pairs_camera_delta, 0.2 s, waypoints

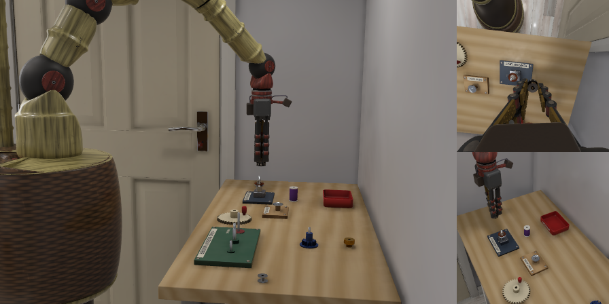R 104 8 1749, 0 98 17, -1 -17 98, 23. Base. Camera 453, 0 -98 -18

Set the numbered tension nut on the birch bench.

position x=+3 y=+20 z=+31 rotation rx=+0.4 ry=+9.3 rz=+1.7 grip=-10 | base forward=+0 left=+0 turn_left=+0.0
